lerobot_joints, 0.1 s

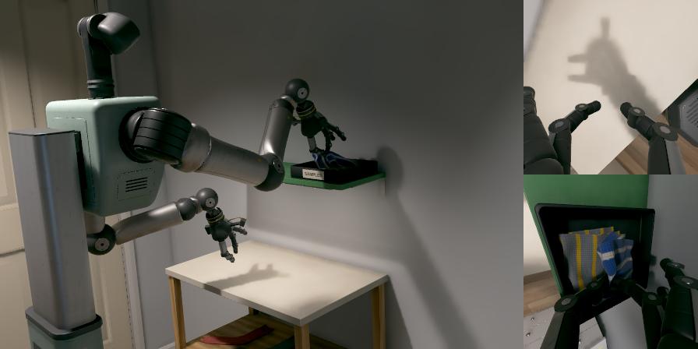R joints 62 0 -31 74 51 -110 -24, 755 -114 447, 50 -1 -87, 87 3 50, 0, tips 0 -9 144, 23 78 145, 0 8 145, -23 78 145. L joints 4 7 -18 106 0 -84 50, 551 151 98, 40 0 -92, -79 -51 -34, 28, tips 0 23 145, 23 -102 129, 0 -22 146, -23 -103 129. Torso joints 846. Base. Camera -576 -1282 701, 66 73 -18, 74 -67 -6
{"right_j1.pos": 62.4, "right_j2.pos": -0.3, "right_j3.pos": -30.7, "right_j4.pos": 73.9, "right_j5.pos": 50.7, "right_j6.pos": -109.9, "right_j7.pos": -23.9, "right_grip.pos": 0, "right_thumb_x.pos": 0.0, "right_thumb_y.pos": -9.4, "right_thumb_z.pos": 143.6, "right_index_x.pos": 23.0, "right_index_y.pos": 77.5, "right_index_z.pos": 144.7, "right_middle_x.pos": 0.0, "right_middle_y.pos": 8.0, "right_middle_z.pos": 144.8, "right_ring_x.pos": -23.0, "right_ring_y.pos": 78.1, "right_ring_z.pos": 145.0, "left_j1.pos": 3.5, "left_j2.pos": 6.7, "left_j3.pos": -17.7, "left_j4.pos": 105.8, "left_j5.pos": -0.4, "left_j6.pos": -84.4, "left_j7.pos": 50.0, "left_grip.pos": 22, "left_thumb_x.pos": 0.0, "left_thumb_y.pos": 23.5, "left_thumb_z.pos": 144.9, "left_index_x.pos": 23.0, "left_index_y.pos": -101.9, "left_index_z.pos": 129.4, "left_middle_x.pos": 0.0, "left_middle_y.pos": -22.1, "left_middle_z.pos": 146.3, "left_ring_x.pos": -23.0, "left_ring_y.pos": -102.9, "left_ring_z.pos": 128.9, "t1.pos": 846.5, "forward.pos": 0.0, "left.pos": 0.0, "turn_left.pos": 0.0}

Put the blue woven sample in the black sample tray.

{"right_j1.pos": 62.8, "right_j2.pos": -0.1, "right_j3.pos": -31.2, "right_j4.pos": 73.4, "right_j5.pos": 50.2, "right_j6.pos": -112.0, "right_j7.pos": -23.3, "right_grip.pos": 0, "right_thumb_x.pos": 0.0, "right_thumb_y.pos": 9.4, "right_thumb_z.pos": 134.2, "right_index_x.pos": 23.0, "right_index_y.pos": 78.2, "right_index_z.pos": 144.6, "right_middle_x.pos": 0.0, "right_middle_y.pos": -19.0, "right_middle_z.pos": 129.8, "right_ring_x.pos": -23.0, "right_ring_y.pos": 78.3, "right_ring_z.pos": 144.7, "left_j1.pos": 3.5, "left_j2.pos": 6.8, "left_j3.pos": -17.7, "left_j4.pos": 105.8, "left_j5.pos": -0.4, "left_j6.pos": -84.4, "left_j7.pos": 50.0, "left_grip.pos": 22, "left_thumb_x.pos": 0.0, "left_thumb_y.pos": 23.7, "left_thumb_z.pos": 144.3, "left_index_x.pos": 23.0, "left_index_y.pos": -102.0, "left_index_z.pos": 129.4, "left_middle_x.pos": 0.0, "left_middle_y.pos": -22.6, "left_middle_z.pos": 146.2, "left_ring_x.pos": -23.0, "left_ring_y.pos": -102.1, "left_ring_z.pos": 129.4, "t1.pos": 846.4, "forward.pos": 0.0, "left.pos": -0.1, "turn_left.pos": 0.0}
